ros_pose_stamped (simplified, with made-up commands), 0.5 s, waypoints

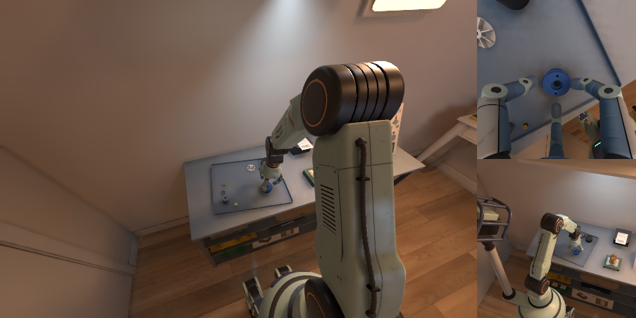R 420 -79 859, 0 0 -100, -97 -25 0, 54, tips 0 -41 146, 28 16 145, -28 16 145. Base. Camera 49 186 1515, 64 -20 -74, -30 -95 0
pose: {position: {x: 0.4198, y: -0.0786, z: 0.8590}, orientation: {x: 0.789, y: -0.614, z: 0.001, w: 0.001}}
gripper: {position: 0.0544}
thumb: {thumb_x: 0.0000, thumb_y: -0.0410, thumb_z: 0.1455}
index: {index_x: 0.0281, index_y: 0.0163, index_z: 0.1448}
middle: {middle_x: -0.0280, middle_y: 0.0160, middle_z: 0.1447}
base: {forward: 0.0000, left: 0.0000, turn_left: 0.000}

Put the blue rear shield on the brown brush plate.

pose: {position: {x: 0.4199, y: -0.0786, z: 0.8545}, orientation: {x: 0.792, y: -0.610, z: 0.002, w: 0.000}}
gripper: {position: 0.0652}
thumb: {thumb_x: 0.0000, thumb_y: -0.0410, thumb_z: 0.1465}
index: {index_x: 0.0351, index_y: 0.0203, index_z: 0.1468}
middle: {middle_x: -0.0360, middle_y: 0.0200, middle_z: 0.1467}
base: {forward: -0.0002, left: 0.0000, turn_left: 0.000}
